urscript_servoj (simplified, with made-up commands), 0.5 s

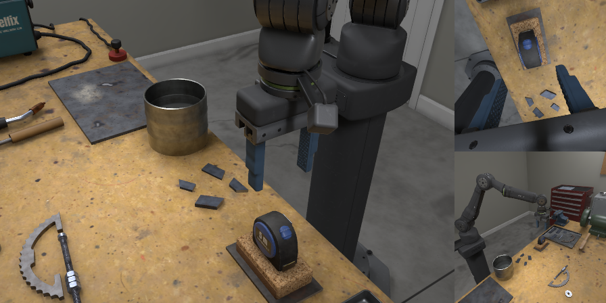R joints 57 44 61 0 75 125, 375 -540 189, 0 0 -100, -2 -100 0, 66. Camera 744 -846 561, -69 42 -59, 52 85 0
servoj([0.9880, 0.7634, 1.0679, -0.0028, 1.3136, 2.1758])
rq_move(103)

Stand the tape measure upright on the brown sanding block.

halt
